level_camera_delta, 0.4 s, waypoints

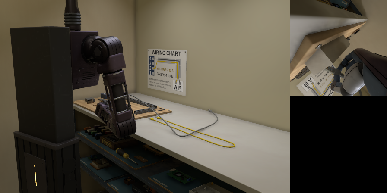R -123 363 1538, 79 -4 61, -59 20 78, 3, tips 14 27 90, 16 47 92, 6 38 52, -8 36 47, -19 36 42. Base. Camera 1287, 0 20 98, 100 0 0

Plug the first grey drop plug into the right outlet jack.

R499503500500500500497t502516492i503486492m500500500r500500500l500500500 B500500500
